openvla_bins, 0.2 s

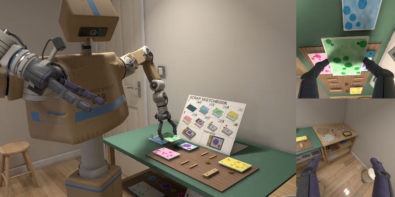R -119 10 548, 86 50 5, 1 7 -100, 126, tips 0 -74 146, 0 74 147. L 121 221 1506, 22 97 -5, 78 -15 60, 85, tips 0 52 146, 0 -49 147. Base. Camera 597, -3 -98 -20

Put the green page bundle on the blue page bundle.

128 128 128 128 128 128 255 128 128 128 128 128 128 116 122 163 128 128 128 141 128 128 128 128 128 128 128 128 128
